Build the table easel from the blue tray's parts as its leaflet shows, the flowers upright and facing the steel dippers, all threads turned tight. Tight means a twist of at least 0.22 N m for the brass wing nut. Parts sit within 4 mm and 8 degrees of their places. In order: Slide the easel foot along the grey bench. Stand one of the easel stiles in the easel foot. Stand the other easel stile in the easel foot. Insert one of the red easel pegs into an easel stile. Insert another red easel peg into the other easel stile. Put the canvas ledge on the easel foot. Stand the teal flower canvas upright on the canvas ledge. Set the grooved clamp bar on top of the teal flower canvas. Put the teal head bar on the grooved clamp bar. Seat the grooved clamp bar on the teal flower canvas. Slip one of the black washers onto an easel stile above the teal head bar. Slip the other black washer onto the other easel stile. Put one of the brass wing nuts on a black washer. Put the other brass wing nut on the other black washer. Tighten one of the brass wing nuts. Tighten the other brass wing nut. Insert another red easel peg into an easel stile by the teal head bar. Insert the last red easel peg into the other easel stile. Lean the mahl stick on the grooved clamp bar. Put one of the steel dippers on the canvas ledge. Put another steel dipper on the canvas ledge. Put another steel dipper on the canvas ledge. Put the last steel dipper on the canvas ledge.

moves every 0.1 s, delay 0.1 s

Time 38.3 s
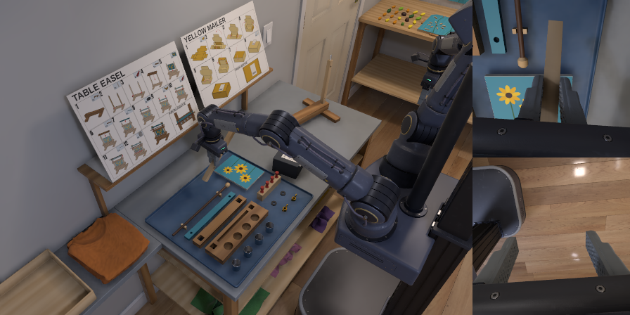C543 R693722573500600500562500578076e682626508 L481758521502600506427497569017e535672468

B499442499
B499437499
B500432499
B500429499
B500430499
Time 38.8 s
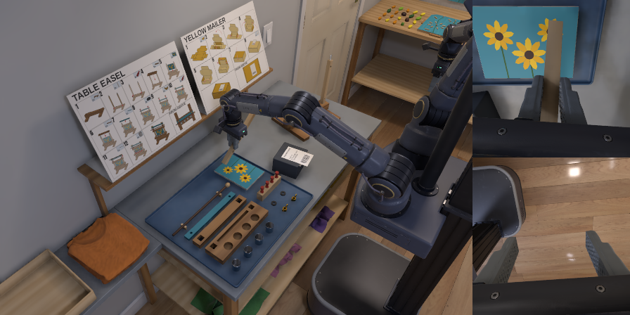C543 R713722598500600500562500578076e703626534 L502758546502600506428497569017e556672495

B499434499
B499439499
B500445499
B500451499
B500461499
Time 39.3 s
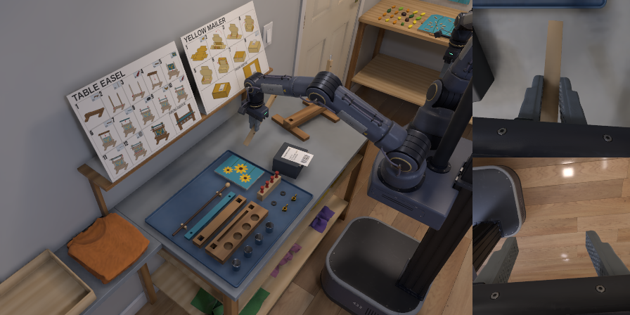C543 R735722624499600500563501578076e723626558 L523757573501600505428497569017e576672519

B500470500
B500481500
hold
hold
hold
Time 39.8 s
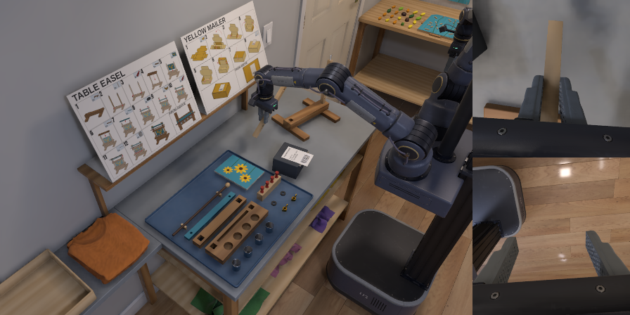C543 R742722632499600500563501578076e728626564 L530758581502600505428497569017e581672526

hold
L502499501
hold
hold
L502499500501500499500
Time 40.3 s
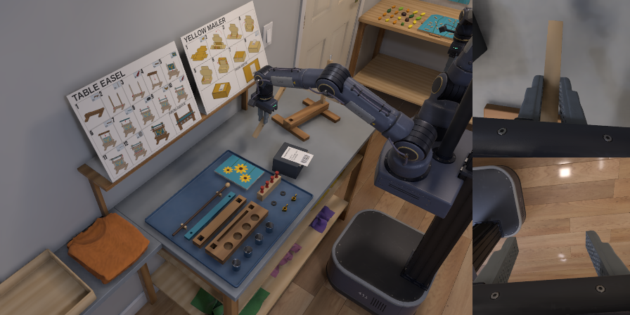C543 R741722632499600500563500578076e728626565 L530758581502600505428497569017e582672526

L510496507504501496500
L519492514507502492500
L523490518509502490500
L523490519510502489500
L520492516509502490500
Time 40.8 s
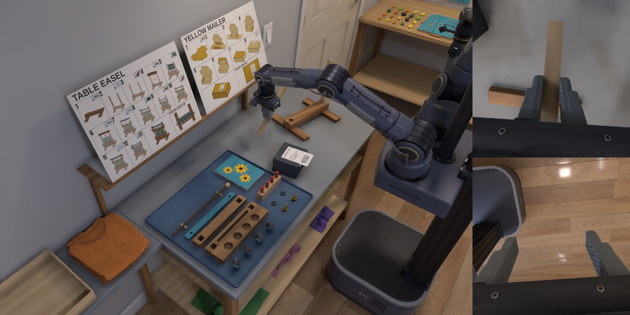C543 R741722632499600500563500578076e728626565 L537755587513598515429499571017e581672524

L517493514507502492500
L521493516508502490500
L527493521510503488500
L530494523512503487500
L532496523512503486500
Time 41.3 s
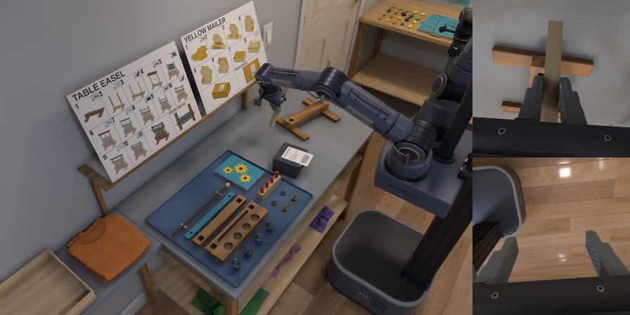C543 R741722632499600500563500578076e728626565 L549752597532590529433500574017e578675523

L530499520512503486500
L528501517512503486500
L522502512511503488500
L515501508508502491500
L509502504506501493500
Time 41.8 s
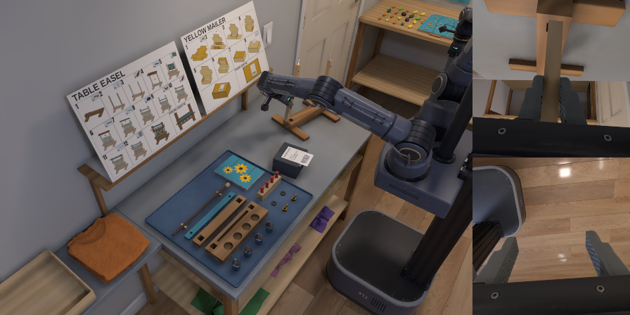C543 R741722632499600500563500578076e728626565 L563752606554573543437501577017e575683521

L506502502505501495500
L503501500503501497500
hold
hold
hold
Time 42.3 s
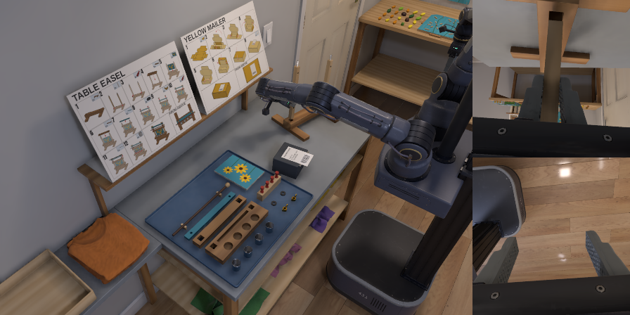C543 R741722632499600500563500578076e728626565 L565753607559567546438501578017e574686521

hold
L501500500
hold
L501500500
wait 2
L501505499501500500500
L501511498
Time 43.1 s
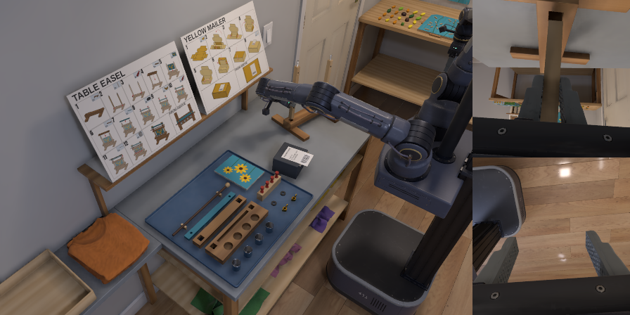C543 R741722632499600500563500578076e728626565 L565753607558567546438500578017e574686521

L501512498
L501508499
L500504499
hold
hold
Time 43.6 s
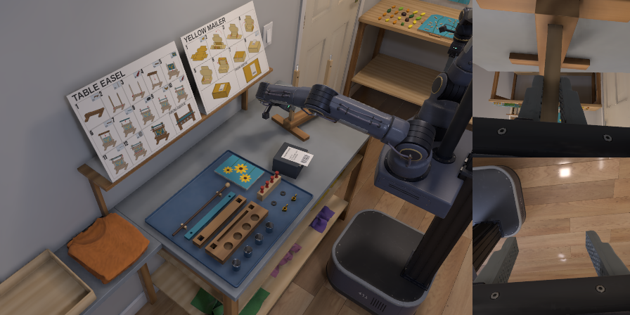C543 R741722632499600500563500578076e728626565 L565758607559566546438500578017e573689521

L501499499
L501500499
L501506499
L501513499
L500517499
L500515499500500499523
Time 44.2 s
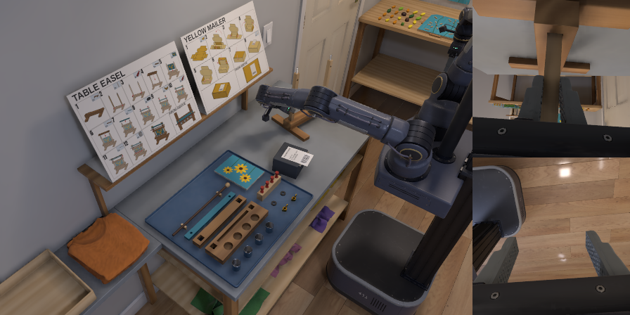C543 R741722632499600500563500578076e728626565 L565763607558566547438500578017e573691522

L501509499
hold
hold
hold
L500499500
